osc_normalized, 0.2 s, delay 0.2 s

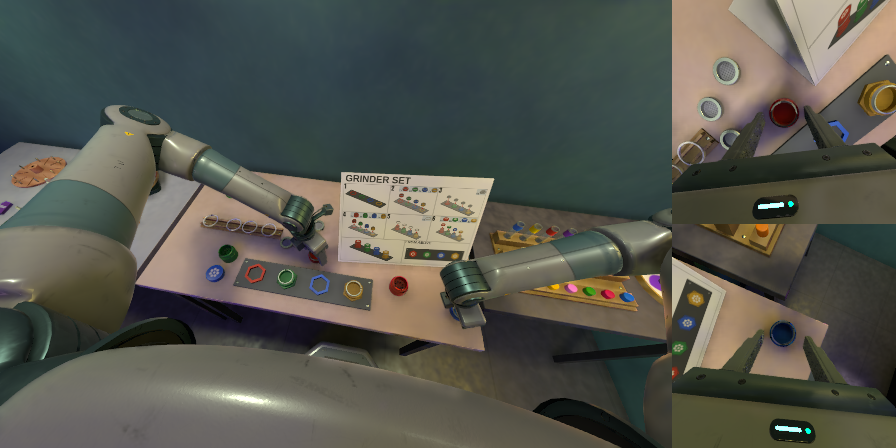R 352 -309 856, 10 -39 -91, -97 -26 0, 74. L 463 144 832, 11 -8 -99, -58 -81 0, 74. Base. Head 10 55. Camera 127 12 1517, 56 10 -82, 17 -98 0

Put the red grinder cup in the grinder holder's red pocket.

[0.000, 0.000, 0.000, 0.000, 0.000, 0.000, -0.16, -0.004, -0.003, -0.011, 0.000, 0.000, 0.000, -0.15, 0.000, 0.000, 0.000, 0.000, 0.000]
